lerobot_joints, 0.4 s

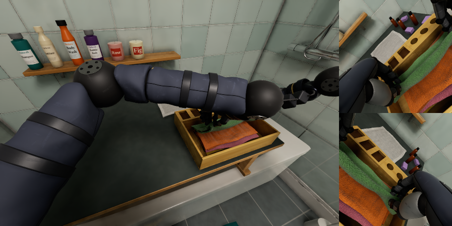R joints 73 77 -57 109 91 -65 0, 522 -336 132, 8 3 -100, 86 51 8, 0, tips 18 44 122, 24 60 126, 4 59 125, -13 53 122, -28 55 109. L joints 107 -11 -90 90 67 -101 105, 457 -162 138, 8 4 -100, -99 -13 -9, 0, tips 16 -47 121, 21 -61 126, 3 -59 125, -13 -54 122, -28 -57 109. Torso joints 540. Base. Head 0 40. Camera 135 0 461, 76 0 -64, 0 -100 0
{"right_j1.pos": 73.4, "right_j2.pos": 76.9, "right_j3.pos": -56.8, "right_j4.pos": 108.6, "right_j5.pos": 91.0, "right_j6.pos": -65.4, "right_j7.pos": 0.3, "right_grip.pos": 0, "right_thumb_x.pos": 17.9, "right_thumb_y.pos": 44.2, "right_thumb_z.pos": 122.0, "right_index_x.pos": 23.5, "right_index_y.pos": 59.8, "right_index_z.pos": 126.1, "right_middle_x.pos": 4.4, "right_middle_y.pos": 58.8, "right_middle_z.pos": 125.2, "right_ring_x.pos": -12.7, "right_ring_y.pos": 53.1, "right_ring_z.pos": 122.0, "right_little_x.pos": -27.9, "right_little_y.pos": 55.0, "right_little_z.pos": 109.2, "left_j1.pos": 107.3, "left_j2.pos": -11.4, "left_j3.pos": -89.9, "left_j4.pos": 89.9, "left_j5.pos": 67.1, "left_j6.pos": -100.8, "left_j7.pos": 105.1, "left_grip.pos": 0, "left_thumb_x.pos": 16.4, "left_thumb_y.pos": -46.7, "left_thumb_z.pos": 121.0, "left_index_x.pos": 20.9, "left_index_y.pos": -61.4, "left_index_z.pos": 125.6, "left_middle_x.pos": 3.3, "left_middle_y.pos": -59.1, "left_middle_z.pos": 124.8, "left_ring_x.pos": -12.7, "left_ring_y.pos": -54.0, "left_ring_z.pos": 121.9, "left_little_x.pos": -27.8, "left_little_y.pos": -56.5, "left_little_z.pos": 109.1, "t1.pos": 540.0, "forward.pos": 0.0, "left.pos": 0.0, "turn_left.pos": 0.0, "pan.pos": 0.0, "tilt.pos": 40.1}

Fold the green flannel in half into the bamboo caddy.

{"right_j1.pos": 71.6, "right_j2.pos": 78.9, "right_j3.pos": -57.4, "right_j4.pos": 110.4, "right_j5.pos": 91.3, "right_j6.pos": -64.5, "right_j7.pos": 0.1, "right_grip.pos": 0, "right_thumb_x.pos": 18.5, "right_thumb_y.pos": 67.3, "right_thumb_z.pos": 109.5, "right_index_x.pos": 20.0, "right_index_y.pos": 40.7, "right_index_z.pos": 118.6, "right_middle_x.pos": 4.8, "right_middle_y.pos": 50.8, "right_middle_z.pos": 121.6, "right_ring_x.pos": -12.7, "right_ring_y.pos": 53.7, "right_ring_z.pos": 122.0, "right_little_x.pos": -27.8, "right_little_y.pos": 54.9, "right_little_z.pos": 109.2, "left_j1.pos": 105.4, "left_j2.pos": -12.1, "left_j3.pos": -90.2, "left_j4.pos": 91.0, "left_j5.pos": 67.2, "left_j6.pos": -100.9, "left_j7.pos": 107.4, "left_grip.pos": 0, "left_thumb_x.pos": 18.6, "left_thumb_y.pos": -67.5, "left_thumb_z.pos": 110.0, "left_index_x.pos": 19.6, "left_index_y.pos": -43.0, "left_index_z.pos": 118.3, "left_middle_x.pos": 4.7, "left_middle_y.pos": -52.0, "left_middle_z.pos": 121.5, "left_ring_x.pos": -12.7, "left_ring_y.pos": -53.9, "left_ring_z.pos": 122.0, "left_little_x.pos": -27.8, "left_little_y.pos": -56.5, "left_little_z.pos": 109.1, "t1.pos": 540.0, "forward.pos": 0.0, "left.pos": 0.0, "turn_left.pos": 0.0, "pan.pos": 0.1, "tilt.pos": 40.3}
